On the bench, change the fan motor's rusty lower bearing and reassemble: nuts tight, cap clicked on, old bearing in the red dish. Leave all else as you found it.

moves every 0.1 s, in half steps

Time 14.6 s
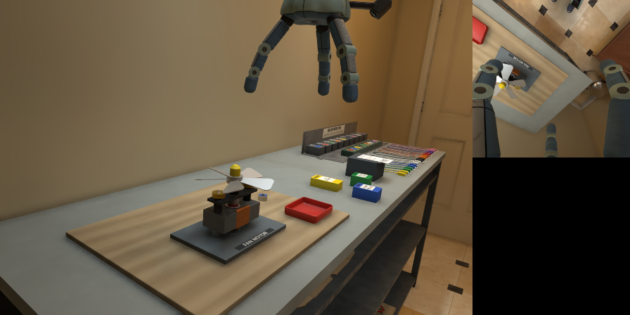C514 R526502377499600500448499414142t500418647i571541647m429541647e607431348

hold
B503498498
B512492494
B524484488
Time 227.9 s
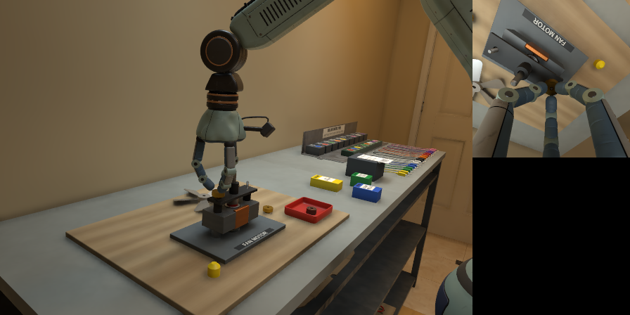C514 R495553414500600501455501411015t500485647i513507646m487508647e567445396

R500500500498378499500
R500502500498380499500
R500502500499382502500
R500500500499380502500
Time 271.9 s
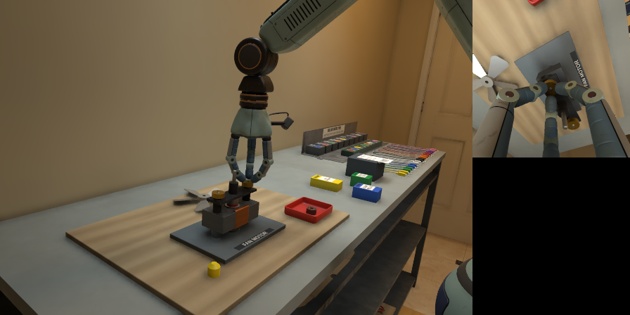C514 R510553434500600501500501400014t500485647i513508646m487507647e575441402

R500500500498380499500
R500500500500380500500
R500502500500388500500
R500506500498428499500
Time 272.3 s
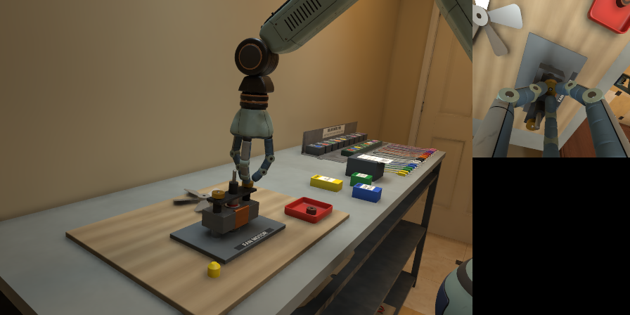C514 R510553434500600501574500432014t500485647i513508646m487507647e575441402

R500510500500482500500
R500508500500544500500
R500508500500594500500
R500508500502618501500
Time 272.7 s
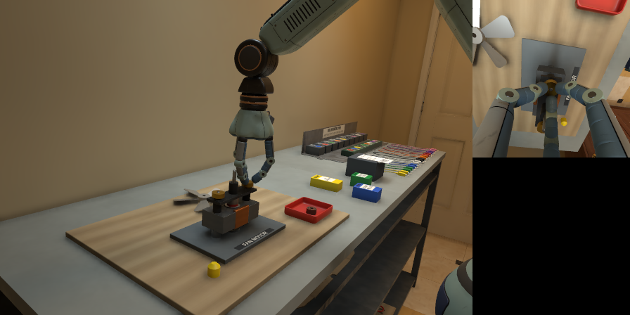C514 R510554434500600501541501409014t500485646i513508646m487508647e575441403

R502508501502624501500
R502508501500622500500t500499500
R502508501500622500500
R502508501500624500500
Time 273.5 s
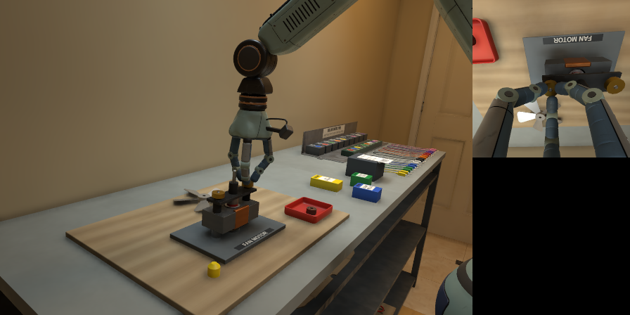C514 R510554434500600501405501469014t500485646i513507646m488509646e574442402

R504508500500624500500m498497500
R504508500500622500500
R502508501500624500500m498496500
R502508501501624498500t500501500
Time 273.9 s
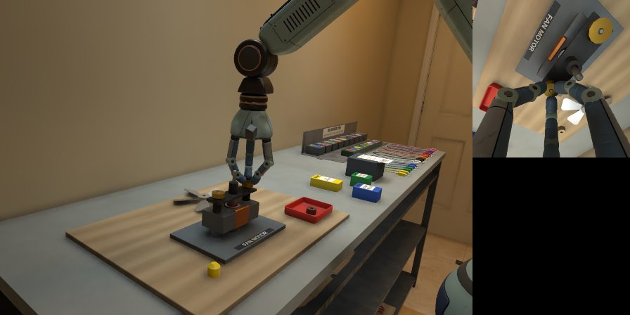C514 R510554434500600500423500564015t500484647i513505646m487508646e574442403

R502508501501622498500i500502501m499497500
R503508499500624500500i500503501
R503508499500622500500m500498500
R503508499500622500500i500503501
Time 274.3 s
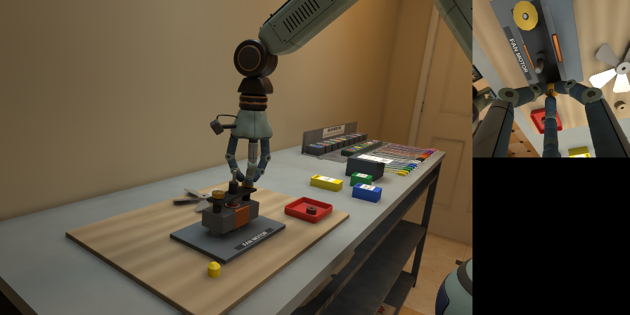C514 R510554434500600500491500600015t500485647i514506646m486507646e574442403

R503508499501624498500i499504501
R503508499501622498500
R503508499500622500500m500499500
R503508499500622500500i499504501
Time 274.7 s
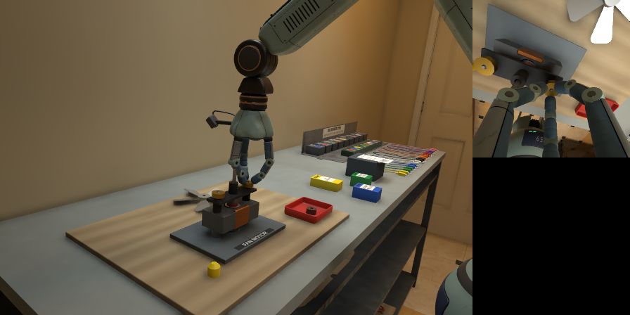C514 R510554434500600500579500561014t500485647i514506646m486506646e574442403

R503508499500624500500i499505501
R503508499500624500500i498505501m501500500
R503508499500614500500
R501508498500576500500t500501499i498506501
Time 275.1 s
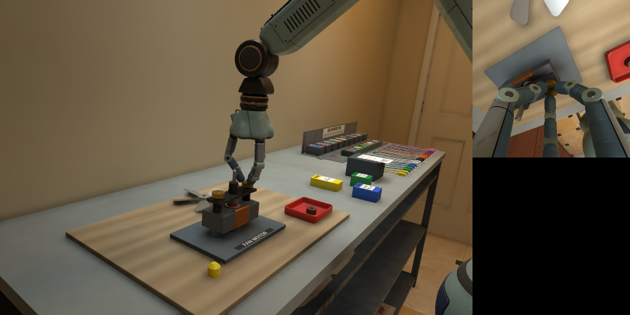C514 R510554434499600500599501489014t500485647i513507646m486506646e575442403

Rm501501501
hold
Rm501502501
R501506498t500499501i499504501m501502501
R503502499
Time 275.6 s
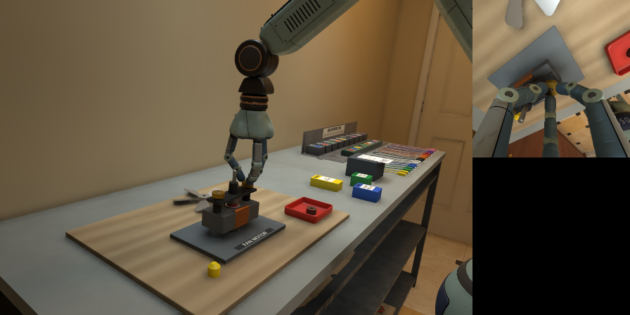C514 R510554434500600500597500477014t500486646i513509647m487506647e575442403

R503498499501494498500i499503501m501503501
R500496500500454500500i500501500
R498496499498408499500i500497500m500501500
R500496500498386499500i501496499
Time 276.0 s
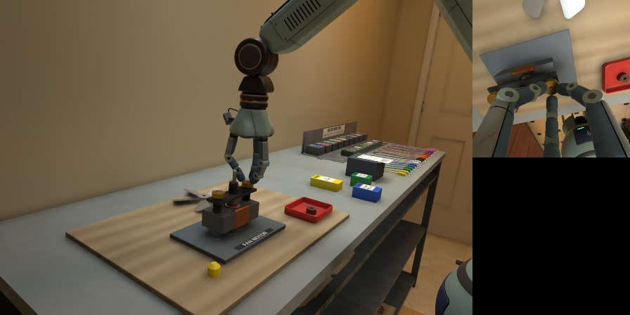C514 R510553434500600500599500512015t500485647i512511648m488509647e575441402

R500500500498380499500m499499499
R500500500498380499500
R500500500500382500500
R500500500500382500500
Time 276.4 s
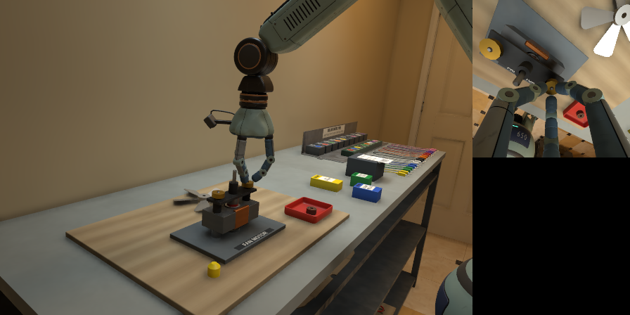C514 R510553434500600500553500585014t500485647i513508647m487508647e575441402

R502500501498382499500
R500502500498380499500
R500502500498382499500
R500500500498380499500
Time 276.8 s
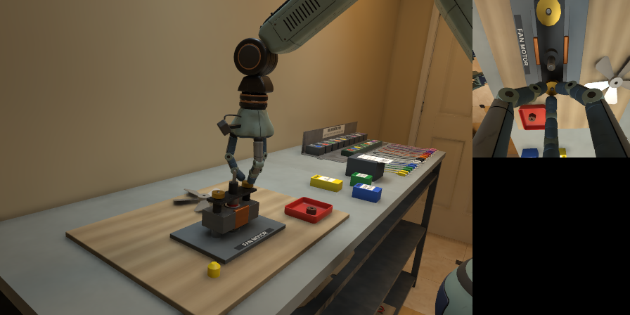C514 R510553434501600500458500591015t500485647i513508647m487508646e575441402

R500500500498382499500
R500500500498380499500
R500500500498380499500
R500500500500380500500
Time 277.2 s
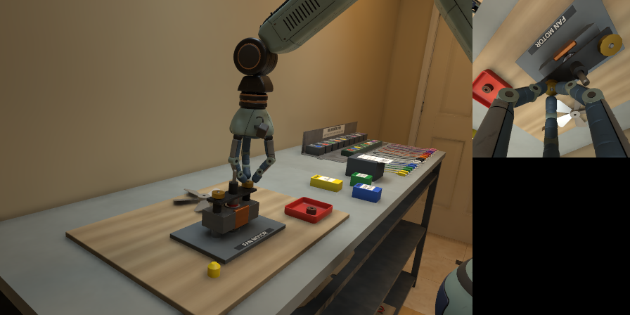C514 R510553434501600500403501524015t500485647i513508647m487508646e575441402

R500502500500382500500
R500500500498380499500
R500500500498380499500
R500500500500380500500
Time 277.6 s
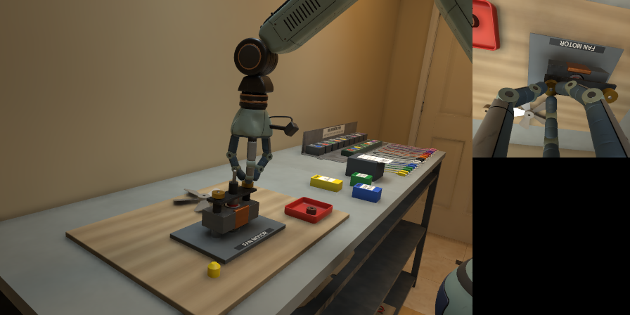C514 R510553434500600500420501440015t500485647i513508647m487508646e575441402

R500500500500378500500
R500500500500380500500
R500500500498380499500
R500500500498382499500
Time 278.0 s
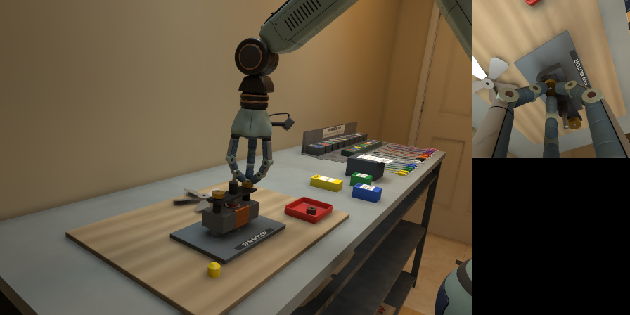C514 R510553434500600500497500400015t500485647i513508647m487508646e575441402

R500500500500380500500
R500500500500380500500
R500502500500388500500
R500508500500430500500
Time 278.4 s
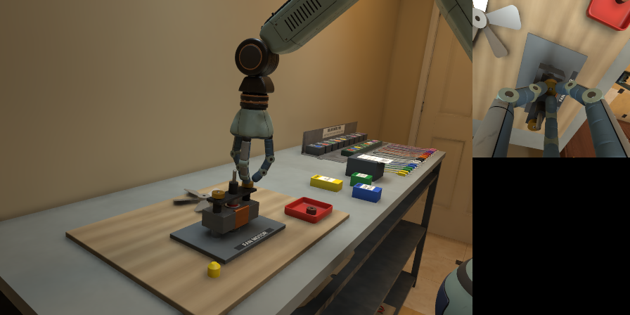C514 R510553434500600500567500425015t500485647i513508647m487508646e575441402

R500512500500482500500
R500510500500544500500
R500508500500594500500
R500508500501618498500
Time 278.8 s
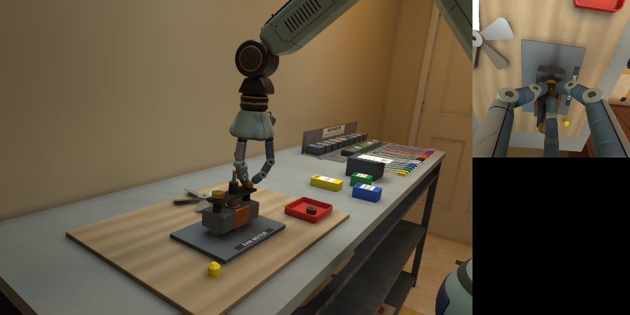C514 R510554434499600501538501407014t500485647i513508647m488508646e575441403

R500508500501622498500
R500510500500622500500
R500508500500624500500m499498501
R502508501500622500500
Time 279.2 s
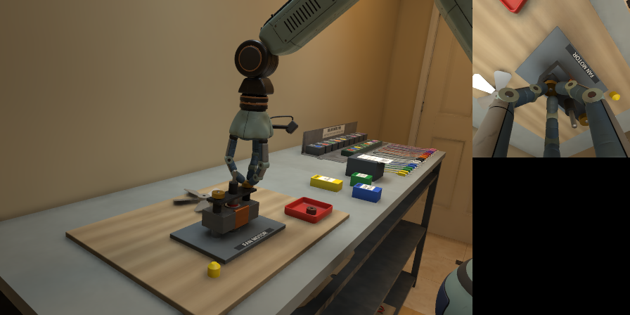C514 R510554434500600501462500408014t500485646i513508647m488509646e574442403

R502508501500622500500i500499500m498497501
R502508501501622498500
R502508501501622498500
R502508501500624500500m498496501
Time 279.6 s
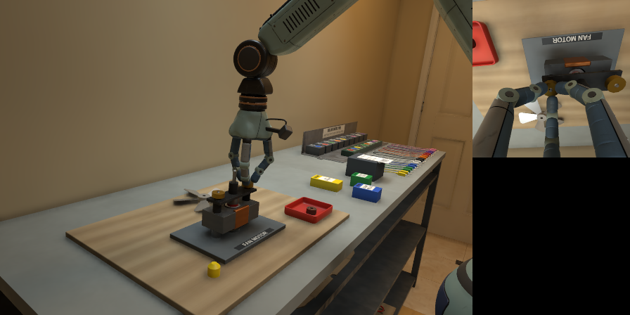C514 R510554434500600501402500483014t500485647i513508647m488509646e574442403

R503508499500622500500t500499500i499499500
R504508500500622500500
R503510499500620500500m497495500
R503510499501620498500i499501500
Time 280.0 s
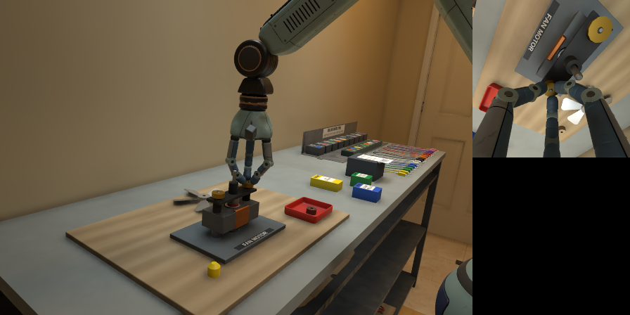C514 R510554434500600501424499565014t500485647i513505646m488509647e574442403

R503510499501624498500i499502500
R503508499500624500500m497494500
R504508500500624500500t500501500i499503500
R504508497500624500500
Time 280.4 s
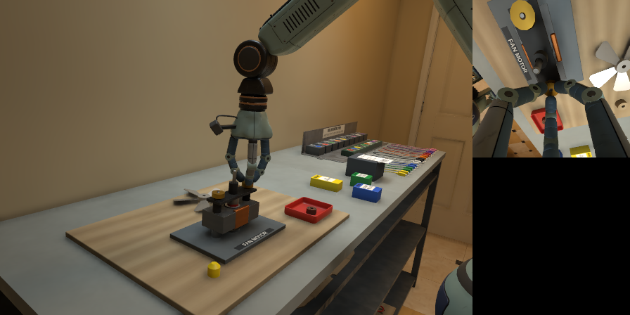C514 R510554434500600501503499600014t500485646i514505646m486506646e574442403

R503508499500620500500
R503508499500622500500i498504501
R501508498500620500500i498504501
R501508498500624500500t500499501i497504501
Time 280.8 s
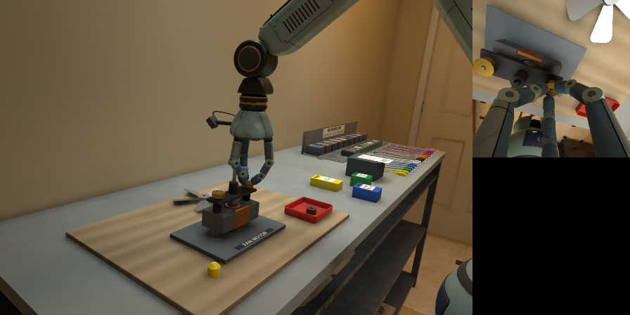C514 R510554434500600500580500561014t500486646i515506647m485504647e574442403

R503508499500622500500i497505501m500500501
R503508499500624500500t500498501
R501508498500614500500i497506500m501501500
R501510498500572500500
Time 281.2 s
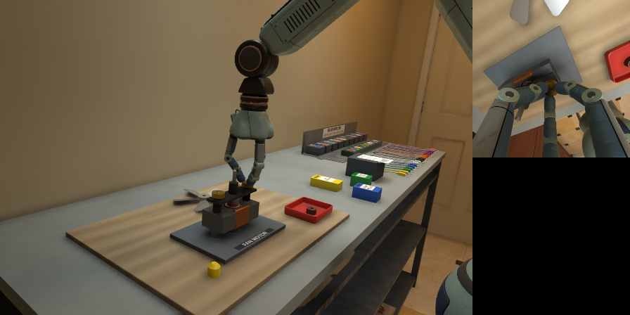C514 R510554434500600500598500482014t500485647i513508647m486506647e574442403

R501510498500530500500
Rm501500500
hold
R500508500i498503501m501500500
R502500501
R502494501499494497500i499502501
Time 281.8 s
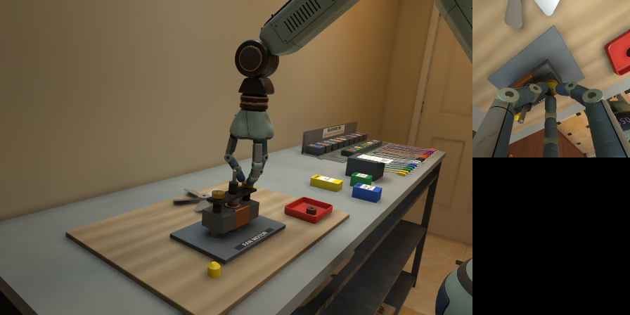C514 R510554434500600500597500477014t500485647i512510647m487507647e575441403

R500494500498452499500i500500501
R498494499500406500500i501497500m500501500
R500498500500384500500t500501500i502497500
R501500498498380499500i501497499
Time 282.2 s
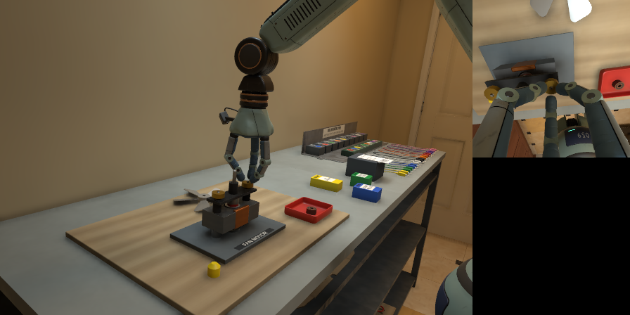C514 R510553434500600500594500534014t500484647i512509647m487507647e575441402

R500500500498382499500
R500500500498380499500
R500500500498382499500
R500500500498380499500
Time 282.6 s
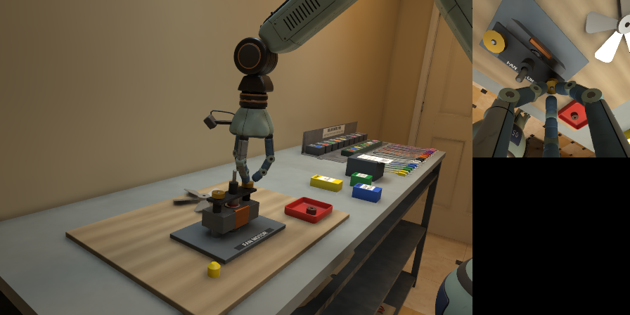C514 R510553434501600500543500590014t500485647i513507647m487508647e575441402

R500500500500378500500
R500502500500378500500
R500502500498380499500
R500500500498380499500
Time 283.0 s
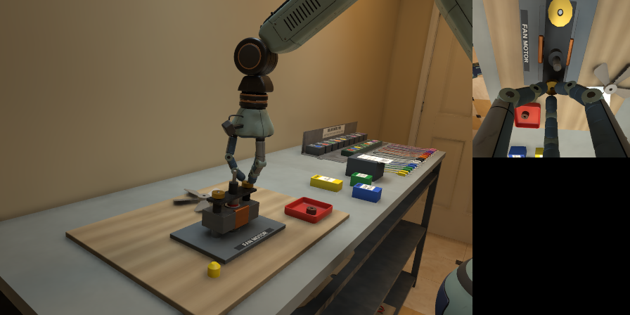C514 R510553434501600500446500584014t500485647i513507647m487508647e575441402

R500500500498382499500
R500500500498382499500
R500500500498380499500
R500500500500378500500
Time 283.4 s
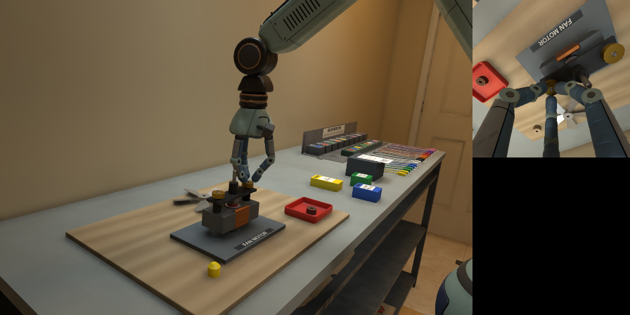C514 R510553434501600500402501522014t500485647i513507647m487508647e575441402

R500500500500382500500
R500500500499380497500
R500500500499378497500
R500502500500380500500
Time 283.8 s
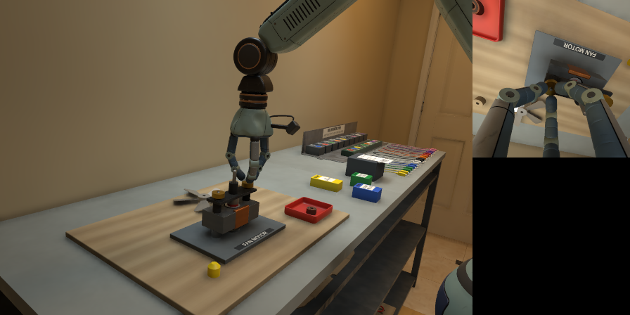C514 R510553434501600501422501437014t500485647i513507647m487508647e575441402

R500502500499380502500
R502500501498378499500
R500500500498380499500
R500500500498380499500
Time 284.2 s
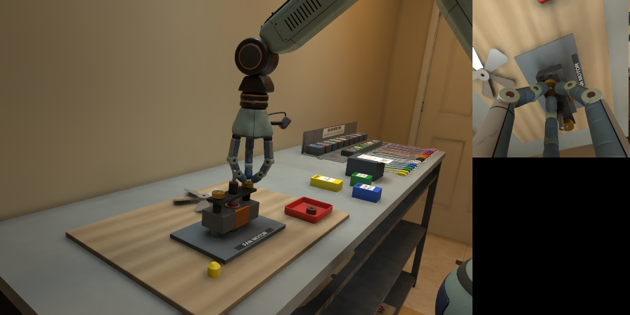C514 R510553434500600500512500401014t500485647i513507647m487508647e575441402

R500500500500382500500
R500502500500390500500
R500508500500430500500
R500514500500482500500
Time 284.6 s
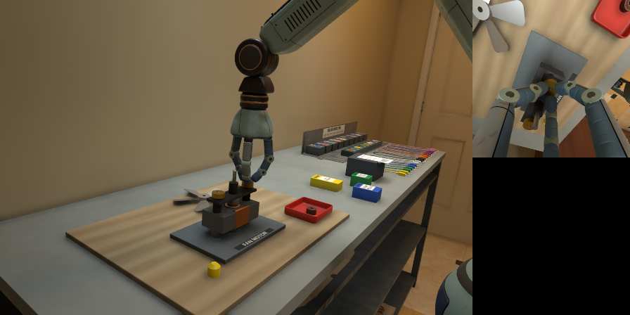C514 R510554434500600500576500435014t500485647i513507647m487508647e575441403

R500512500500546500500
R500510500500596500500t500499500
R502510501500618500500
R502510501500620500500t500498500i499503500m499498500
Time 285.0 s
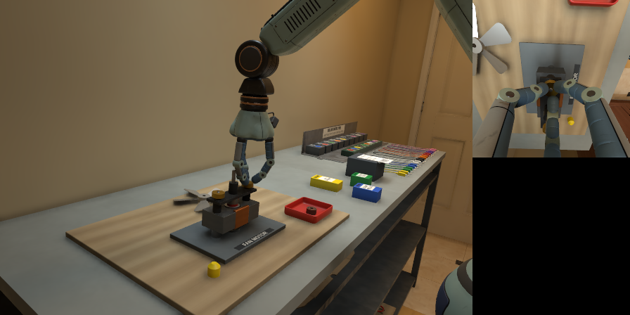C514 R510554434499600501530501405013t500486646i514505646m489511646e575441403

R500510500500622500500t500497500i499503500
R500508500501624498500t500498501
R500508500501624498500t500497501m497495500
R501508503501622498500t500501500i496499499m501493499
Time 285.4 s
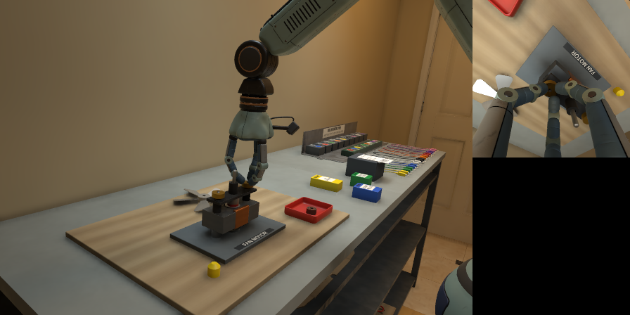C514 R510554434500600501445501417014t500486646i513508646m489511646e574442402

R504508502500624500500t500505498i491495496m507492496
R504508502500622500500t500509496i487492493m511489493
R504508502500622500500i487494493
R503508504501624498500i488496494
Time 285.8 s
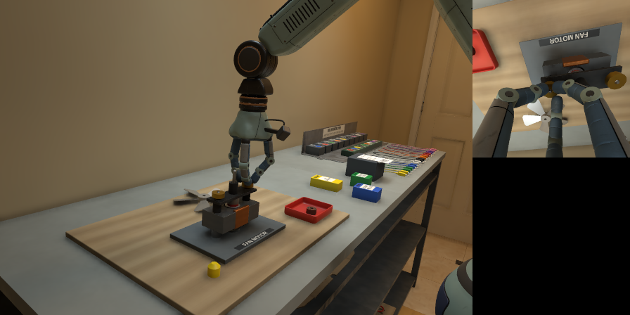C514 R510554433500600500400500491013t500487645i513502645m493516645e574442403

R503508504501624498500t500506497i489499495m505485495
R503508504502626501500t500505498i489501496m502485496
R503506504503626499500t500502499i491506497m498485498
R503506504501624498500t500500501i493507499m495486500
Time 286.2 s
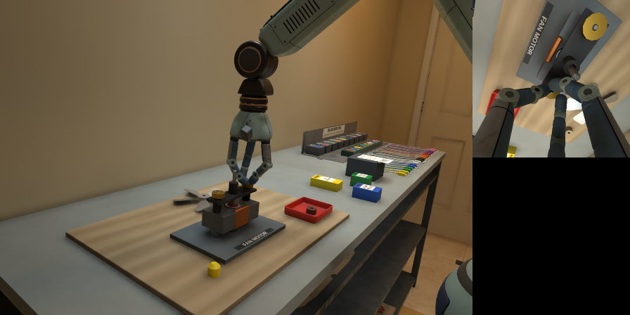C514 R510554433500600500423500564013t500489644i514497644m499518644e574442403

R503506504501624498500t500499501i494508500m493486501
R504506502503624499500t500498501i495509500m491487501
R505506503503626499500i496509501m489488502
R506506501502626501500t500497502
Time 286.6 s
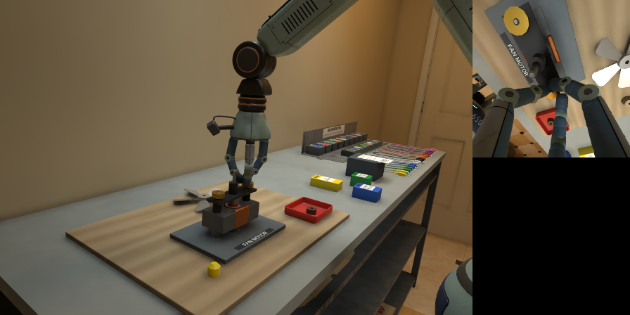C514 R510554434500600500513500599011t500488644i516499645m499512643e574442403

R504506500502624501500t500498501
R504508500501624498500t500501500i491503498m499497500
R503508499501624498500i490503497m500497500
R503508499500624500500t500503499i489502497m502497499
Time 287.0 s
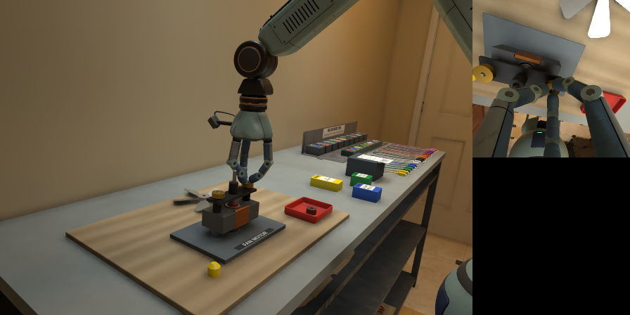C514 R510554434500600500586500552010t500488645i517500646m494507644e574442403

R503508499500624500500i488503496
R505508498501614498500i489503497
R505506498501572498500t500501500i491504498m499499500
R505506498501530498500t500499500i492506498m498500501
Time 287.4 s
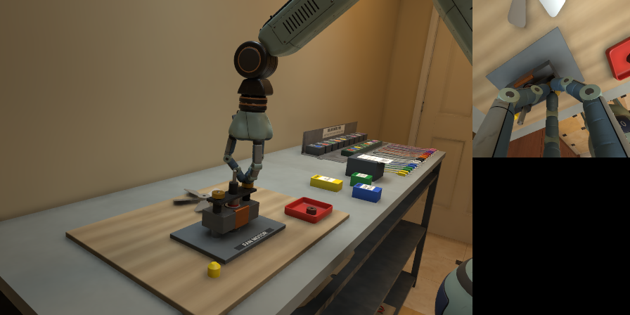C514 R510554434499600501598501480007t500489644i516498645m495505643e574442403

Rt500498501i493507499m496500502
Ri494508500m496501502
Rt500500501i492506499m498500501
R504500497498502499500t500501500i491504498m500499500
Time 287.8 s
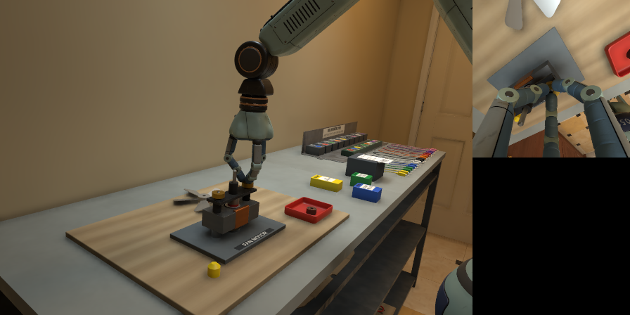C514 R510554434499600501597501477008t500488645i515501645m493504643e574442403

R502494496498494499500i491502497
R502492496499452497500i492502497m501500500
R502492496499408497500t500500499i494502498m498501501
R501496498498386499500t500497502i502503502m493504504
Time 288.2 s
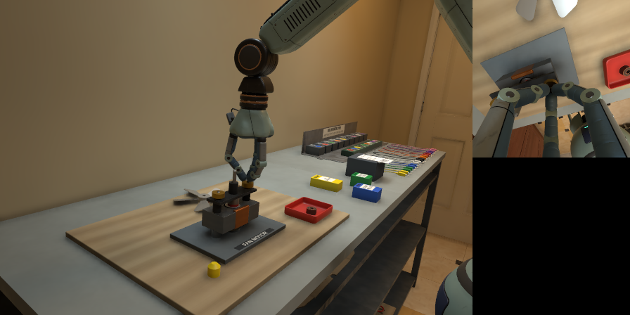C514 R510553434500600500599500512003t500489645i509504644m493504644e575441402

R500500500498382499500i504503503m494504503
R500502500498380499500
R500500500498380499500
R500500500498382499500
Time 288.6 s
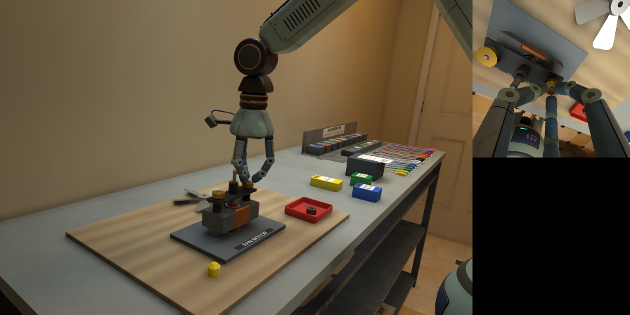C514 R510553434501600500554500584013t500485647i512507647m488508646e575441402

R500500500498380499500
R500502500498382499500
R500502500498382499500
R500500500498382499500
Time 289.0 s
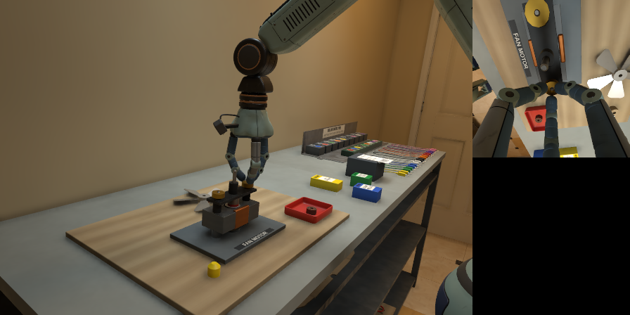C514 R510553434501600500469500595013t500485647i512507647m487508647e574442403

R500500500498380499500
R500500500498382499500
R500500500498380499500
R500500500498382499500
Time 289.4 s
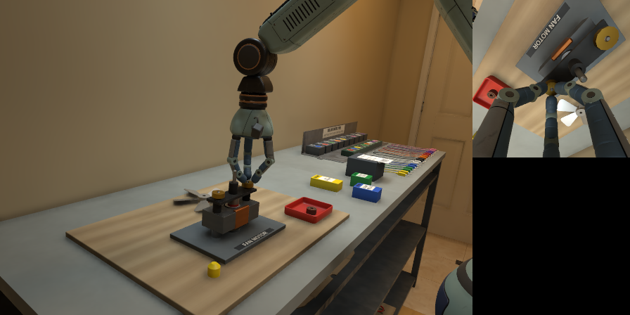C514 R510553434501600500406501534013t500485647i512507647m487508647e574442402

R500500500500382500500
R500502500500380500500
R500502500498388499500
R500508500498428499500
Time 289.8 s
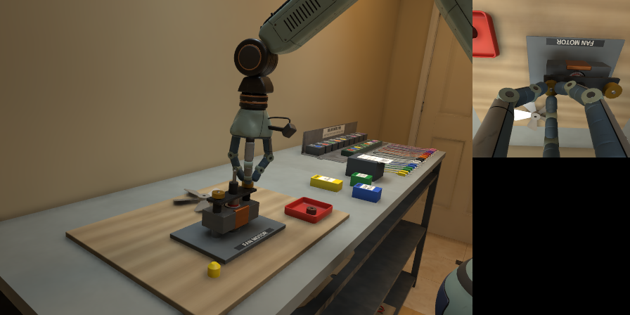C514 R510553434501600501413501452013t500485647i512507647m487508647e575441402

R500514500500482500500
R501514498500546500500
R503512499501594498500
R502512501501614498500m498500502
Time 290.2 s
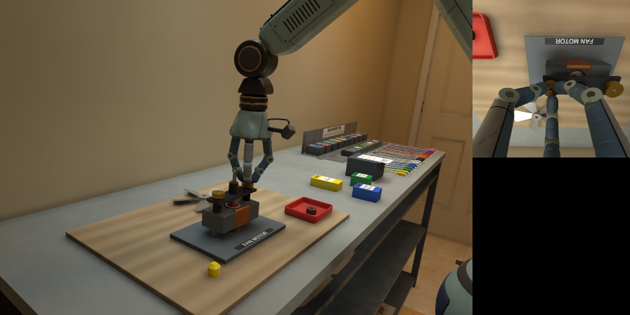C514 R510554434500600501404501473013t500486647i513506646m490509645e574442403

R502512501500620500500i500503500m496498502
R502510501500622500500t500499500m495498503
R502510501500624500500i499505500m494498503
R500512500501622498500m493498503
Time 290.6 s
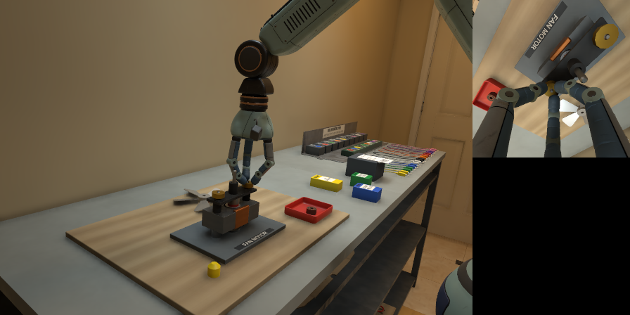C514 R510554434500600500418500557013t500485647i514507646m492510645e574442403

R503510499501624498500i499503501m491498504
R503510499500622500500
R503510499500622500500m488498505
R503510499500622500500i499500500m487498505
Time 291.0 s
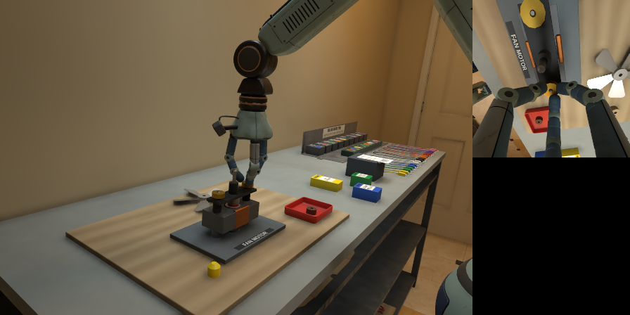C514 R510554434500600500482500598013t500485647i513509647m493510644e574442403

R504510497500622500500t500501500i499499500
R504510497500622500500m485497505
R504510497500622500500i500498500m484497506
R502510496500624500500i499499499m483497505
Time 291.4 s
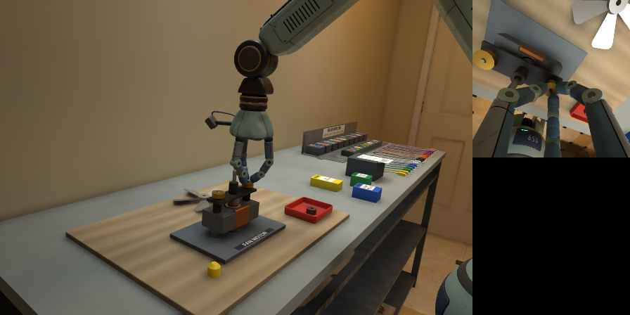C514 R510554434500600500573500568012t500486646i513508647m492509645e574442403

R502512496500622500500m482496505
R499512497500622500500t500499500m482497505
R497512496500614500500m481496505
R497512496502576501500m481498505
